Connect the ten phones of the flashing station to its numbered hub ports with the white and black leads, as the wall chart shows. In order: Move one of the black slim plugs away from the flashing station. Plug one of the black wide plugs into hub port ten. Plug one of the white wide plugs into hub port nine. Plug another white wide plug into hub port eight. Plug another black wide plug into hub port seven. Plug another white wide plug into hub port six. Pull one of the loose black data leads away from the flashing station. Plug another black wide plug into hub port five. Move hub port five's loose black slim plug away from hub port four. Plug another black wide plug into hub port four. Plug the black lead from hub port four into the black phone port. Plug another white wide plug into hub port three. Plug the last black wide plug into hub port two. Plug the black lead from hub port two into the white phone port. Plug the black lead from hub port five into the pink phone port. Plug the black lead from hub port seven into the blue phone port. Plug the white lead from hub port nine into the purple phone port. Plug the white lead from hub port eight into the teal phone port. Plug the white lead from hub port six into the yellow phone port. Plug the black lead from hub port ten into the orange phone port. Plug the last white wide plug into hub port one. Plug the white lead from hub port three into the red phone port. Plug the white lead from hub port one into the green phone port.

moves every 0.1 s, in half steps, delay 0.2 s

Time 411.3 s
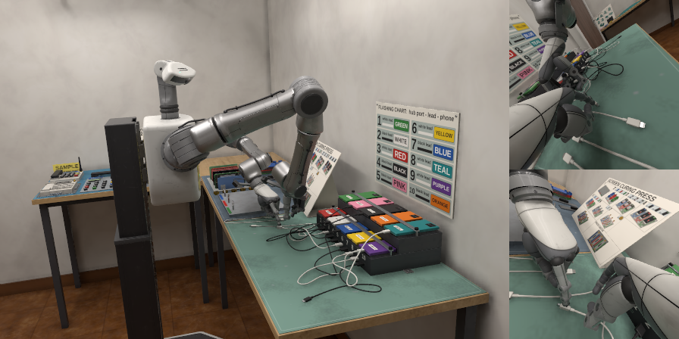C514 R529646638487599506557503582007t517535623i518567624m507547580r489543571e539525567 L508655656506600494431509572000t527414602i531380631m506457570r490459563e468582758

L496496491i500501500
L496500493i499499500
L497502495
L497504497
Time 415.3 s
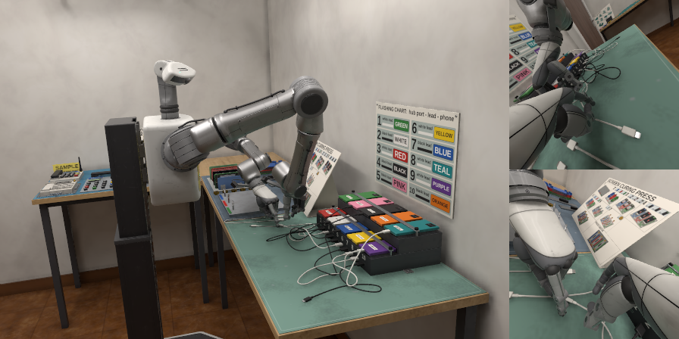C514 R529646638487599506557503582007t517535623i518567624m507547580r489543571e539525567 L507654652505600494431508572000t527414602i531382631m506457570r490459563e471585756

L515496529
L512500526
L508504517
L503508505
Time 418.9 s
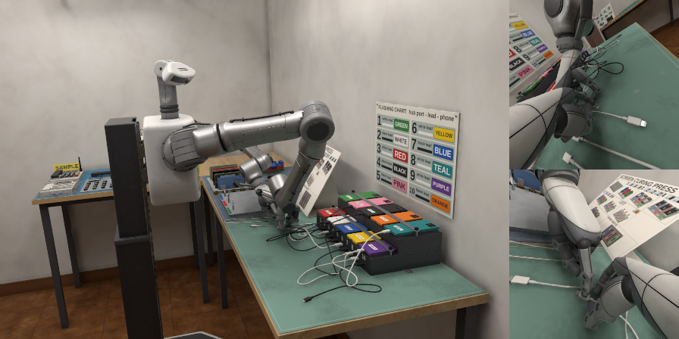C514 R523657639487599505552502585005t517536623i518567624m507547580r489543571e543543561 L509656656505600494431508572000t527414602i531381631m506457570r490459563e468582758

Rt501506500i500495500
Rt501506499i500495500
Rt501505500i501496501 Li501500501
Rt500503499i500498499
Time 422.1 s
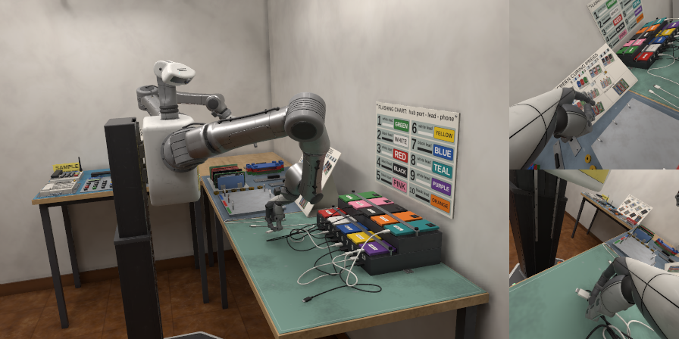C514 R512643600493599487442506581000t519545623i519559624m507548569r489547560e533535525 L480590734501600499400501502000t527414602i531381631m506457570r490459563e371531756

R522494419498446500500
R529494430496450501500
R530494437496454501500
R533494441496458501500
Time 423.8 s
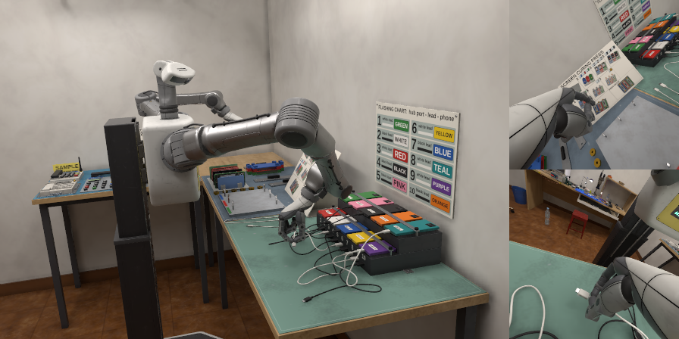C514 R527640566506599486401507510000t519545623i519559624m507548569r489547560e526537513 L479587737500600500400500498000t527414602i531381631m506457570r490459563e369538757

R536494463498462499500e505486513
R537492467498460499500
R535492473498458500500
R531494484500456500500
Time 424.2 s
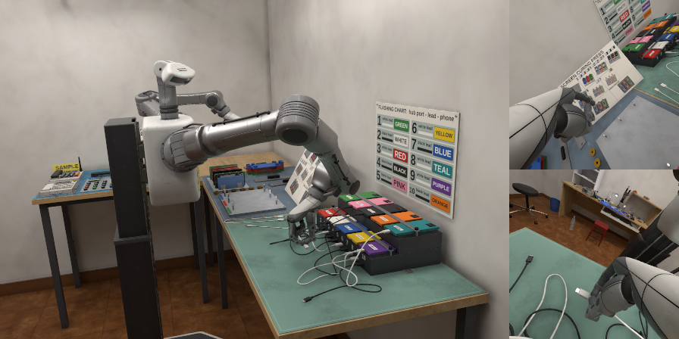C514 R535639558510599488402507482000t519545623i519559624m507548569r489547560e527535514 L479587737500600500400500498000t527414602i531381631m506457570r490459563e369538757

R528494496500454498500
R525494502498452499500
R524496507498452499500
R525496509500452498500
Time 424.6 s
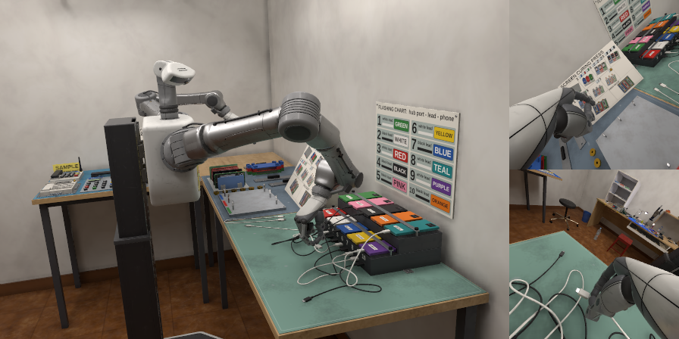C514 R542638555513599492414507450000t519545623i519559624m507548569r489547560e528534517 L479587737500600500400500498000t527414602i531381631m506457570r490459563e369538757

R523496509500452500500e511486528
R522494507500454500500
R520496508500454498500
R518498508501452498500
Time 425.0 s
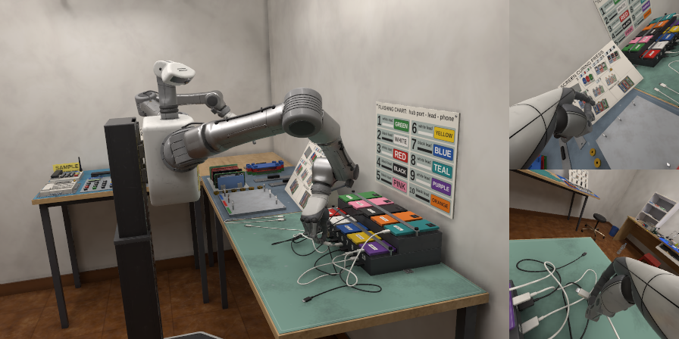C514 R547637557515599496434507426000t519545623i519559624m507548569r489547560e531532523 L479587737500600500400500498000t527414602i531381631m506457570r490459563e369538757

R514500509503452497500
R512500509503454497500
R511500510503454497500
R511502512505452497500e496486501
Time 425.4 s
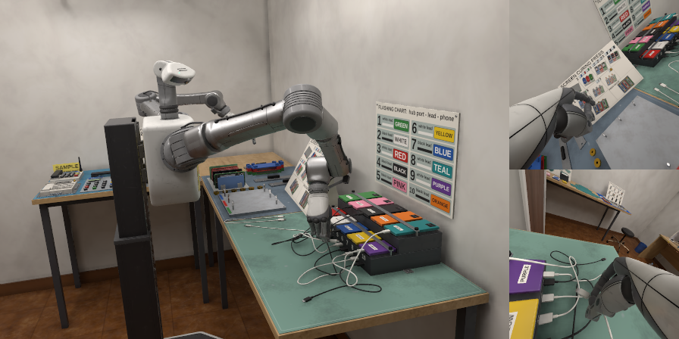C514 R552637560516599504468509406000t519545623i519559624m507548569r489547560e531529525 L479587738500600500400500498000t527414602i531381631m506457570r490459563e369538757

R513502511505452497500
R512502509506454499500
R517506512506460499500
R522512513504468499500
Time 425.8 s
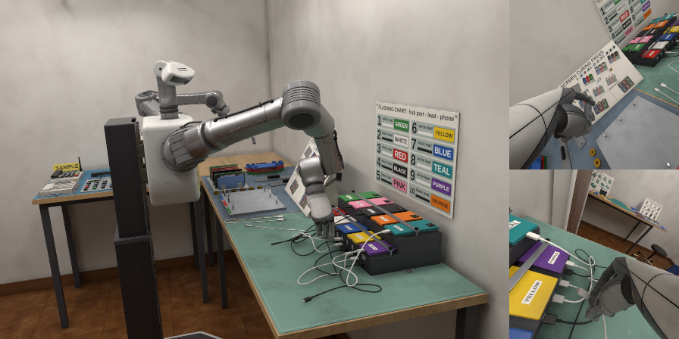C514 R555638563514598513504513401000t519545623i519559624m507548569r489547560e530527525 L479587738500600500400500498000t527414602i531381631m506457570r490459563e369538757

R524516513502482500500
R523514509
R513508503
R502502500
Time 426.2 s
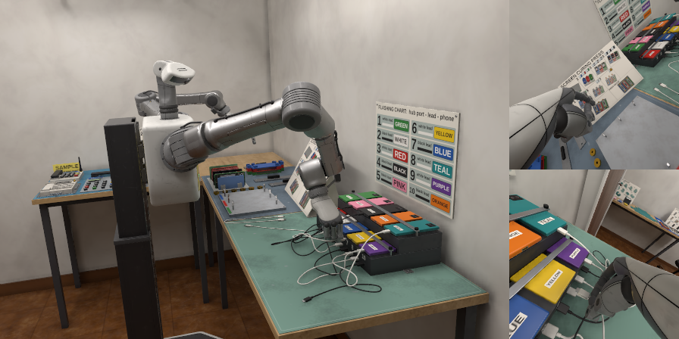C514 R560640567511598518523515404000t519545623i519559624m507548569r489547560e530528525 L479587737500600500400500498000t527414602i531381631m506457570r490459563e369538757

hold
hold
hold
hold
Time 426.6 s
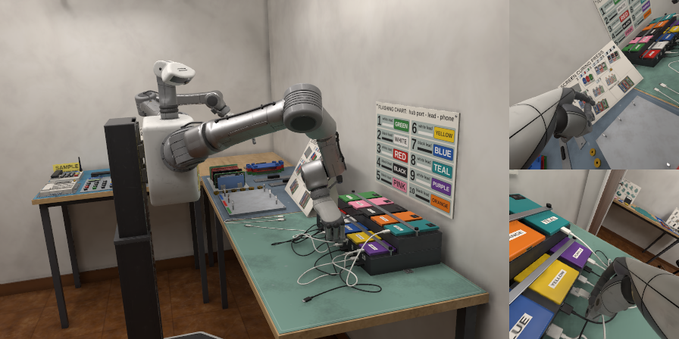C514 R561641567511598518523515404000t519545623i519559624m507548569r489547560e531529526 L479587737500600500400500498000t527414602i531381631m506457570r490459563e369538757

R504498499495500503500
R506498501487502507500
R507498503485502508500
R505498503486502510500
R504498501491502506500
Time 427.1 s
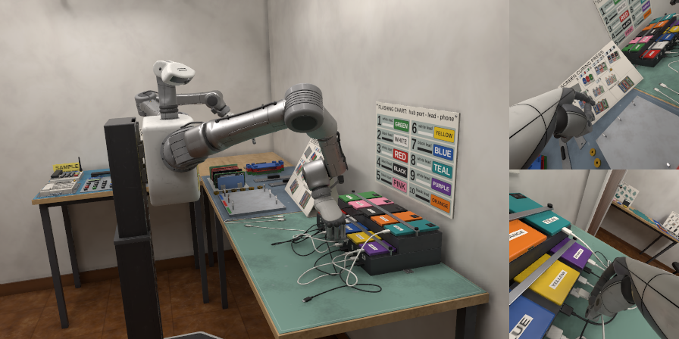C514 R562641567509599514522511403000t519545623i519559624m507548569r489547560e533529528 L479587737500600500400500498000t527414602i531381631m506457570r490459563e369538757

R506498501
R506498499
R506500499
R508500500
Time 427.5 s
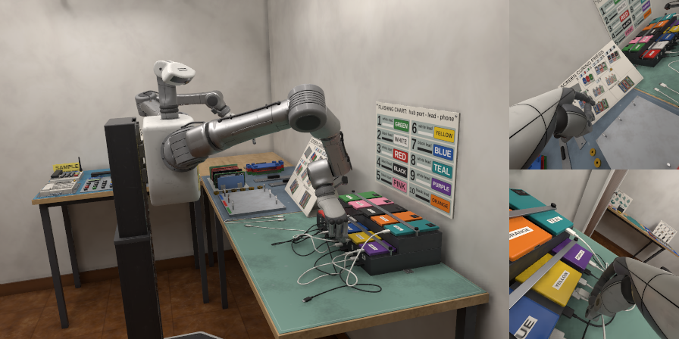C514 R563641568505600507520506402000t519545623i519559624m507548569r489547560e535530533 L479588738500600500400500498000t527414602i531381631m506457570r490459563e369538757

R509498502
R506498501
hold
hold
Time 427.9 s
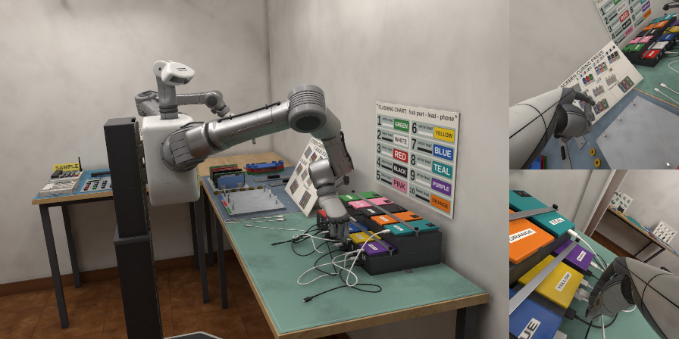C514 R564641568504600507520506402000t519545623i519559624m507548569r489547560e535530533 L479587737500600500400500498000t527414602i531381631m506457570r490459563e369538757

hold
hold
R510500500
R515500503
R517500502
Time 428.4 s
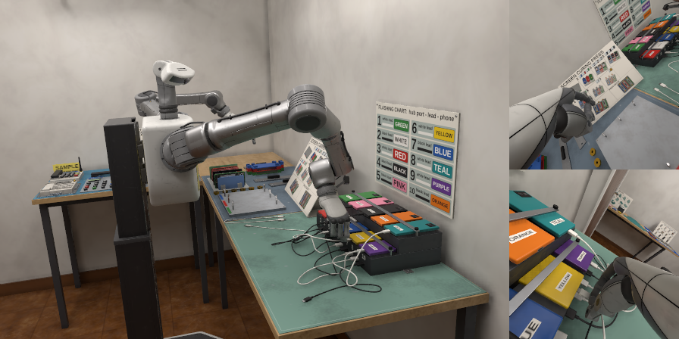C514 R564641568504600507520506402000t519545623i519559624m507548569r489547560e535530533 L479587738500600500400500498000t527414602i531381631m506457570r490459563e370538757

R517500502
hold
hold
R504500499e502498508
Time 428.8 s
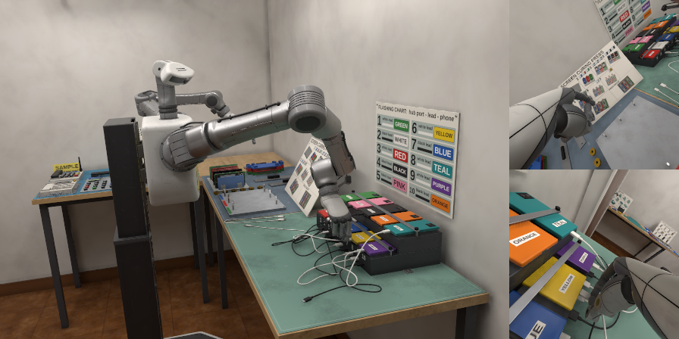C514 R566641568504600507520506402000t519545623i519559624m507548569r489547560e535531534 L478587738500600500400500498000t527414602i531381631m506457570r490459563e370538757

R499500496e499492506
R495500497e500500502
R491500496e500502498
hold
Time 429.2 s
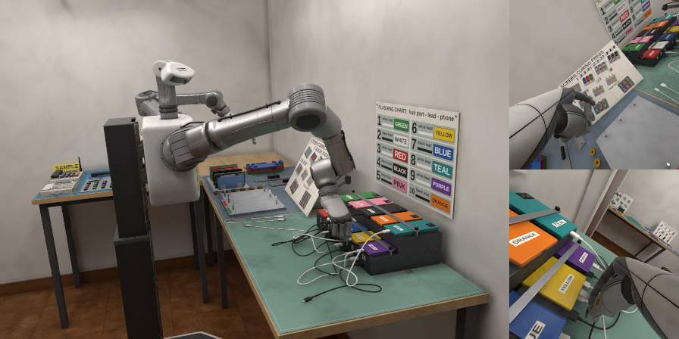C514 R566641568505600507520506402000t519545623i519559624m507548569r489547560e535530534 L479588738500600500400500498000t527414602i531381631m506457570r490459563e370538757

Rt501507497i501494497m500500499
Ri501493497
Rt501508496
Rt501509496i502492496
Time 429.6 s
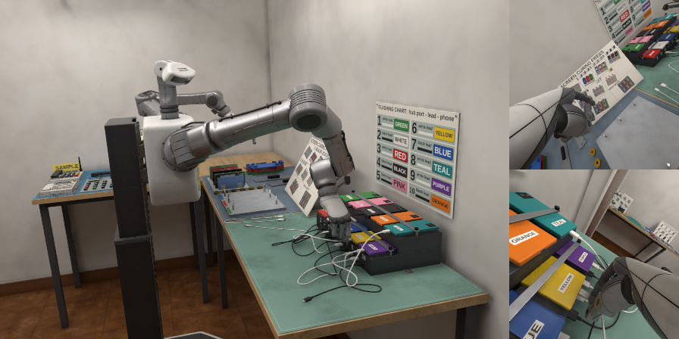C514 R565641568505600507521506402000t519545623i519559624m507548568r489547560e535530534 L479587738500600500400500498000t527414602i531381631m506457570r490459563e369538756

Rt501509496
Rt501507497i501494497
Rt500502499i500498499
Rt500499500i499500500
Ri500501500
Rt500499500i500502500
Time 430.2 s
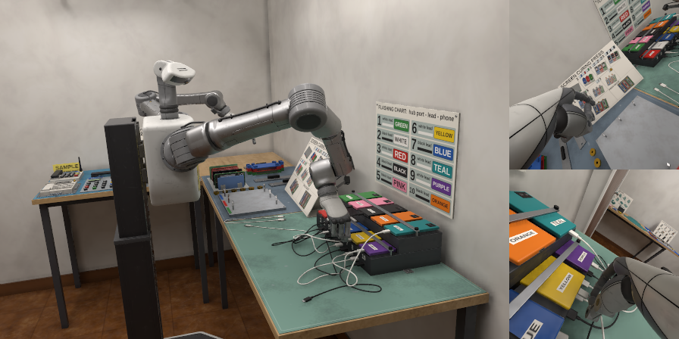C514 R565641568505600507520506402000t519545623i520559624m507548568r489547560e535530534 L479587738500600500400500498000t527414602i531381631m506457570r490459563e369538757

Rt499495500i499504500m500499505r500498504
Rt499492499i499507500m500499506r500497507
Rt499491499i499508500m499500506r500497507
Ri499504500m499500505r500499506
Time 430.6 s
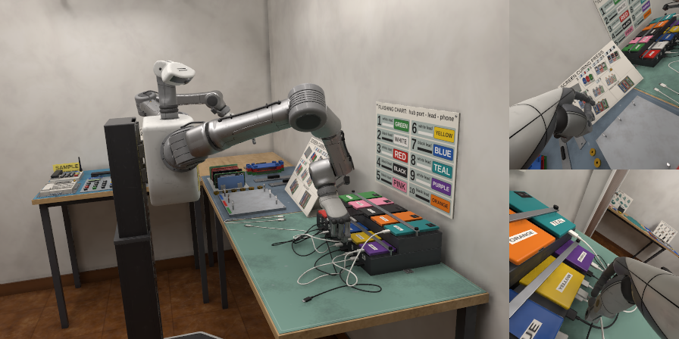C514 R565641568505600507520506402000t518541623i519562624m507548570r489545562e535530534 L479587737500600500400500498000t527414602i531381631m506457570r490459563e369538757

Ri500501500m499500506r500500504
Rm500500502r500500503
Rm500500502
R498498499m500500502r500500501
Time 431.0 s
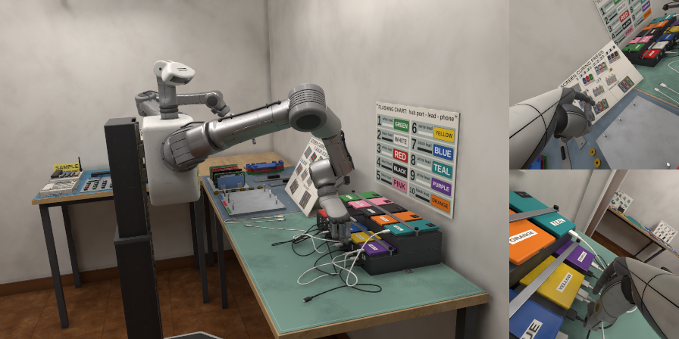C514 R565641568505600507520506402007t517534622i518568624m506547577r489544570e535530534 L479587738500600500400500498000t527414602i531381631m506457570r490459563e369538757

R496490499
R493480496500502500500m500500502
R482462486500516500500
R474450475500534498500
R472464461500560498500
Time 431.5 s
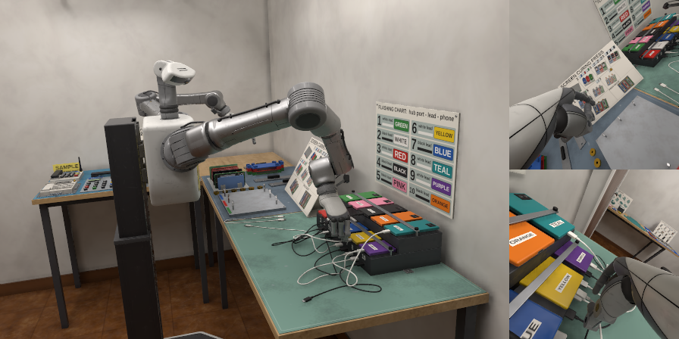C514 R564639568505600507520506402007t517534622i518568624m507547579r489544571e534528533 L479588738500600500400500498000t527414602i531381631m506457570r490459563e369538757

R474488449500584498500
R476500442498596500500
R476502442498598500500e489536451
R476502440498600500500
